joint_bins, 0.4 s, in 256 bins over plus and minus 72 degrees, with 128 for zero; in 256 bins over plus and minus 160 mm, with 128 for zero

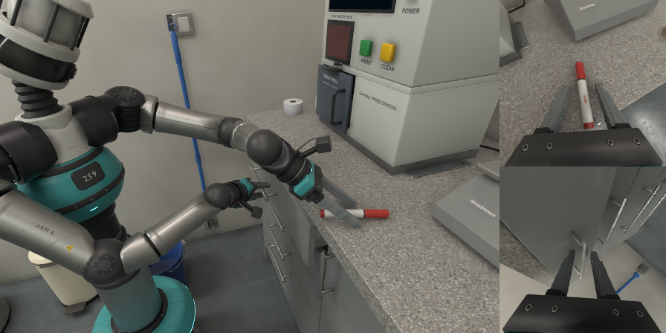R joints 41 -12 -69 74 -125 41 92, 324 357 36, 5 87 -48, -45 -41 -79, 31. L joints 65 36 -56 92 -156 85 61, 614 221 164, 72 27 -64, 35 -94 0, 50. Torso joints 146. Camera 677 -244 551, -47 71 -52, 86 51 -7

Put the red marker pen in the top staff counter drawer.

128 128 128 128 128 128 128 1 128 128 128 128 128 128 128 4 128
